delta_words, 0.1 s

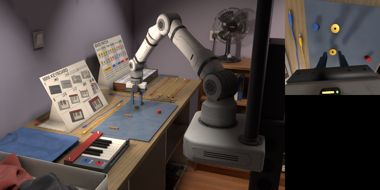R -32 673 1868, 0 100 0, 98 0 -18, 35. Base. Camera 718, 0 32 95, 100 0 0

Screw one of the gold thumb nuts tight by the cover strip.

R down 15 away 1 B500500500
